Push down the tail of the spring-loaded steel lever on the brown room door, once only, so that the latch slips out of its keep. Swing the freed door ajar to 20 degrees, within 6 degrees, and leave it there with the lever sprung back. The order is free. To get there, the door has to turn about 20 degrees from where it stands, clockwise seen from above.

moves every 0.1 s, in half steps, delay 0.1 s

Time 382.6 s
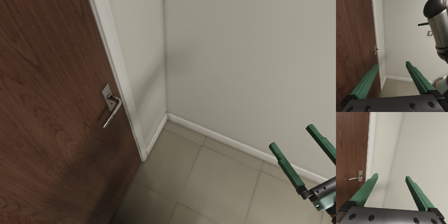C562 R564626306459508591590488541080e520616234 L457666199526512596596490475080e456710094

hold
R486508506496500502500
R464522516492500506496
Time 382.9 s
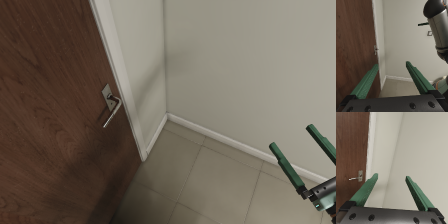C562 R564626306459508591590488541080e520616234 L457666199526512596596490475080e456710094

R440538527486500508500
R422548533482500510500
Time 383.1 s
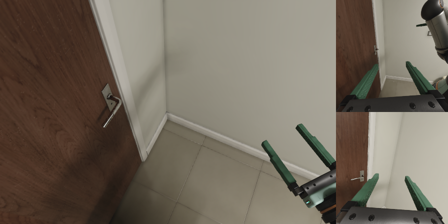C562 R557631309459512590591494542076e514621233 L457666199526512596596490475080e456710094

R414552535480500512500e428584511
R410554537478500514495e428598519
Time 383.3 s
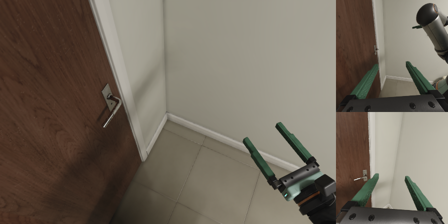C562 R548636313458517589591501542076e506630234 L457666199526512596596490475080e456710094

R410554539478500514500e438604517
R412554537478500516497e448610517
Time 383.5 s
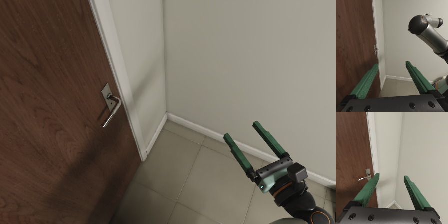C562 R540641316458521588591507541071e502636235 L457666199526512596596490475080e456710094

R412556535476500516500e458614516
R410556537474500516497e470610514
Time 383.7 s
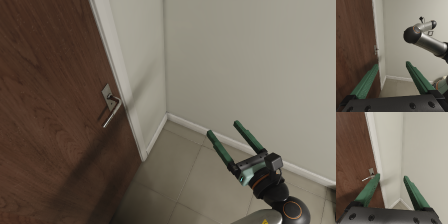C562 R530647320457526586590516540068e497648237 L457666199526512596596490475080e456710094

R410554537474500516500e482600512
R412554535474500518496e492592514
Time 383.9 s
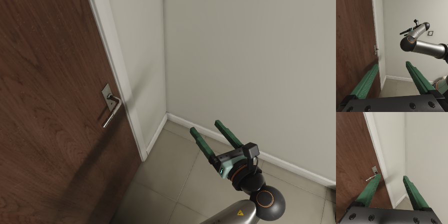C562 R521654324456532584589525538065e493660238 L457666199526512596596490475080e456710094

R410556535472500518500e496570504
R412554535472500518496e500552502
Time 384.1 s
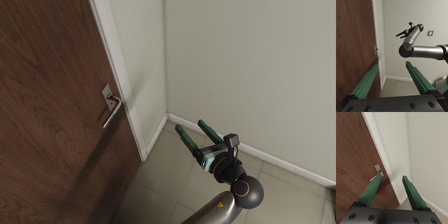C562 R511660328454538580587535534061e492671240 L457666199526512596596490475080e456710094

R412554535470500520500e502540506
R416554535470500520497
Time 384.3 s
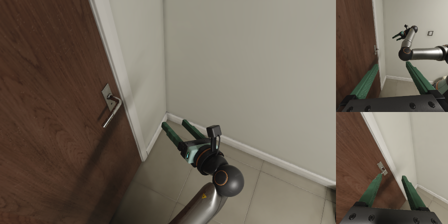C562 R501666332451544575585544530057e492677240 L457666199526512596596490475080e456710094

R418552533468500520500
R420548529468500520496
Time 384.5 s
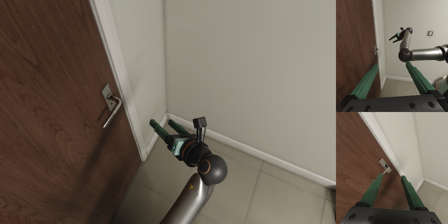C562 R489674337447550568580556522054e492679241 L457666199526512596596490475080e456710094

R426546527468502522500
R432544525468502520496
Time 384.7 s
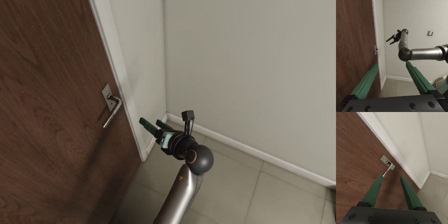C562 R483678339444553564577562516050e492678241 L457666199526512596596490475080e456710094

R438538523470500520500
R442536523470500520500
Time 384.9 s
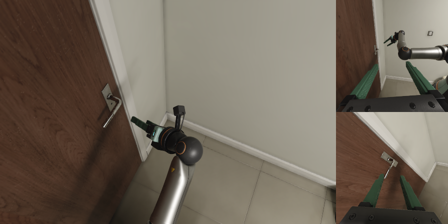C562 R475683341440556557572569507046e493677243 L457666199526512596596490475080e456710094

R446534519468500520500
R450530517468500520500
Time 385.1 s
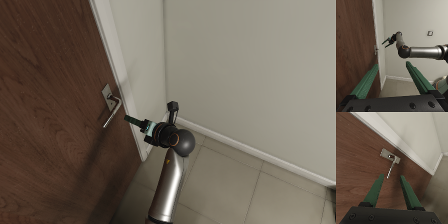C562 R469687344436558551566575499046e494675246 L457666199526512596596490475080e456710094

R458526514470502518500
R468522510474502518500
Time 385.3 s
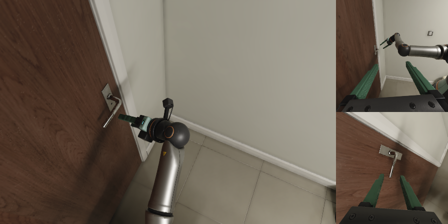C562 R464690345432558544560579489046e495673250 L457666199526512596596490475080e456710094

R476516506478500514500
R482510504484500510500
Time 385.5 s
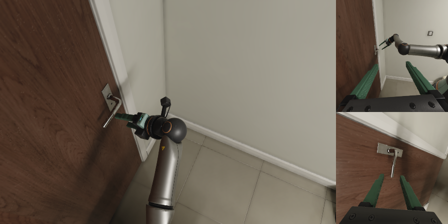C562 R460693346428558539555581480046e496672253 L457666199526512596596490475080e456710094

R490506504490500506500
hold
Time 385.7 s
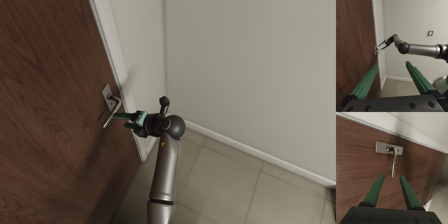C562 R459693347426558535552582476046e497671255 L457666199526512596596490475080e456710094

hold
R498504500
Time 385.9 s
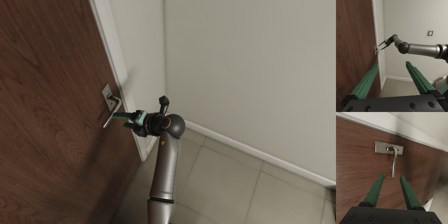C562 R458694347426558535552582475046e497671256 L457666199526512596596490475080e456710094

R482520506
R462538514
